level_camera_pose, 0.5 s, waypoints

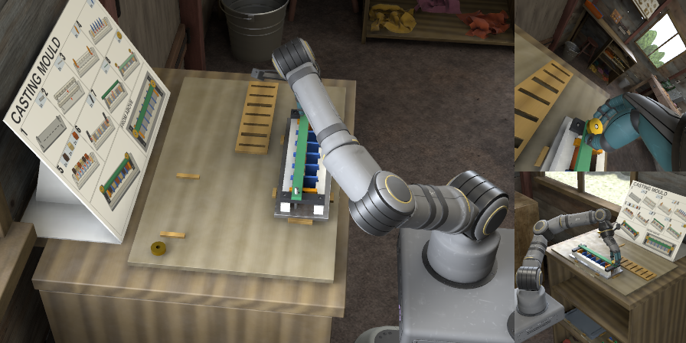R 92 1031 1286, 0 100 0, 42 0 91, 26, tips 13 21 105, 20 60 105, 5 59 105. Base. Camera 1112, -1 69 73, 100 1 0
R523758572500600500542500591026t500500500i500500500m500500500 B500500500

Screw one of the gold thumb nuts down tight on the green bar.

R523758572500600500442500581036t500494500i500504500m500504500
